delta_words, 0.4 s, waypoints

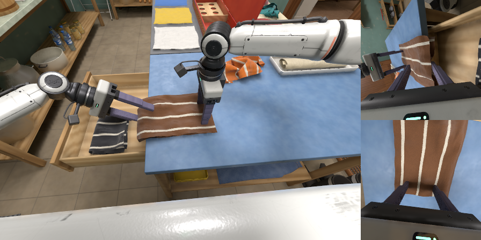R 81 434 334, 0 100 0, -8 0 100, 83. L -124 427 316, 82 57 7, -57 82 -4, 70. Base. Head -5 56. Camera 1249, 0 83 56, 100 0 0

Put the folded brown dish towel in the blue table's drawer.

R right 1 down 2 tipaway 0 L left 1 up 4 tipaway 0 open 1 B500500500
